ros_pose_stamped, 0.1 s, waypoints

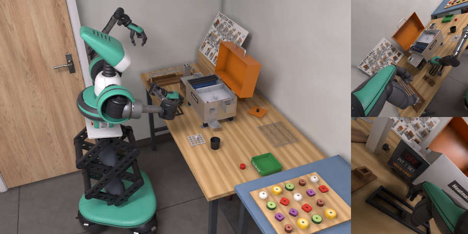R 483 158 22, 26 1 -96, 96 4 26, 37, tips 15 20 124, 24 72 125, 7 72 125, -10 40 66, -21 39 59. L 305 367 402, 0 0 -100, -94 34 0, 35, tips 15 -22 124, 24 -72 126, 6 -72 125, -10 -41 66, -22 -39 60. Base. Camera -44 -1654 1265, 22 78 -58, 95 -30 -4
right_pose: {position: {x: 0.4832, y: 0.1580, z: 0.0219}, orientation: {x: 0.686, y: 0.715, z: 0.096, w: 0.093}}
right_gripper: {position: 0.0370}
right_thumb: {thumb_x: 0.0150, thumb_y: 0.0203, thumb_z: 0.1241}
right_index: {index_x: 0.0238, index_y: 0.0722, index_z: 0.1250}
right_middle: {middle_x: 0.0066, middle_y: 0.0723, middle_z: 0.1253}
right_ring: {ring_x: -0.0099, ring_y: 0.0401, ring_z: 0.0658}
right_little: {little_x: -0.0214, little_y: 0.0387, little_z: 0.0592}
left_pose: {position: {x: 0.3053, y: 0.3673, z: 0.4018}, orientation: {x: 0.576, y: -0.818, z: 0.001, w: 0.002}}
left_gripper: {position: 0.0353}
left_thumb: {thumb_x: 0.0153, thumb_y: -0.0215, thumb_z: 0.1243}
left_index: {index_x: 0.0238, index_y: -0.0719, index_z: 0.1257}
left_middle: {middle_x: 0.0063, middle_y: -0.0718, middle_z: 0.1254}
left_ring: {ring_x: -0.0102, ring_y: -0.0406, ring_z: 0.0663}
left_little: {little_x: -0.0216, little_y: -0.0387, little_z: 0.0595}
base: {forward: 0.0000, left: 0.0000, turn_left: 0.000}

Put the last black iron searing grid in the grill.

right_pose: {position: {x: 0.4832, y: 0.1580, z: 0.0179}, orientation: {x: 0.688, y: 0.722, z: 0.050, w: 0.043}}
right_gripper: {position: 0.0403}
right_thumb: {thumb_x: 0.0150, thumb_y: 0.0158, thumb_z: 0.1244}
right_index: {index_x: 0.0238, index_y: 0.0721, index_z: 0.1260}
right_ring: {ring_x: -0.0099, ring_y: 0.0401, ring_z: 0.0657}
right_little: {little_x: -0.0208, little_y: 0.0387, little_z: 0.0583}
left_pose: {position: {x: 0.3053, y: 0.3669, z: 0.4019}, orientation: {x: 0.572, y: -0.820, z: 0.001, w: 0.002}}
left_gripper: {position: 0.0361}
left_thumb: {thumb_x: 0.0144, thumb_y: -0.0204, thumb_z: 0.1245}
left_index: {index_x: 0.0247, index_y: -0.0714, index_z: 0.1257}
left_middle: {middle_x: 0.0063, middle_y: -0.0719, middle_z: 0.1253}
left_ring: {ring_x: -0.0103, ring_y: -0.0406, ring_z: 0.0648}
left_little: {little_x: -0.0213, little_y: -0.0387, little_z: 0.0596}
base: {forward: 0.0004, left: 0.0000, turn_left: 0.000}
